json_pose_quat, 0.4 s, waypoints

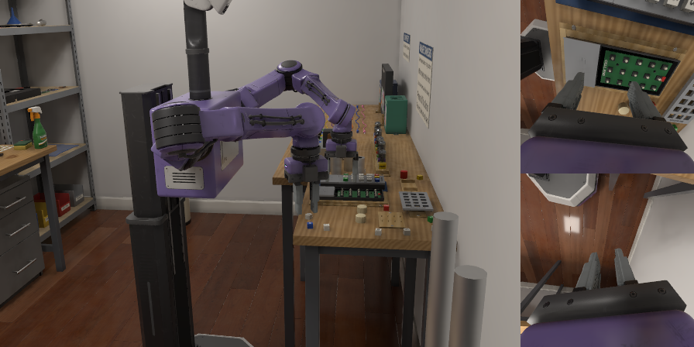R 380 -246 142, 0 0 -100, 92 38 0, 28. L 439 211 79, 0 1 -100, 100 3 0, 76. Base. Camera 524 -1441 589, -20 94 -29, 98 20 -3
{"right": {"position": [0.380, -0.246, 0.142], "rotation": [0.000, 0.556, 0.831, 0.000], "gripper": 0.028}, "left": {"position": [0.439, 0.211, 0.079], "rotation": [0.002, -0.697, -0.717, -0.002], "gripper": 0.076}, "base": [0.000, 0.000, 0.000]}

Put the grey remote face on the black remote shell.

{"left": {"position": [0.622, 0.184, 0.072], "rotation": [0.000, -0.697, -0.717, 0.002], "gripper": 0.094}}
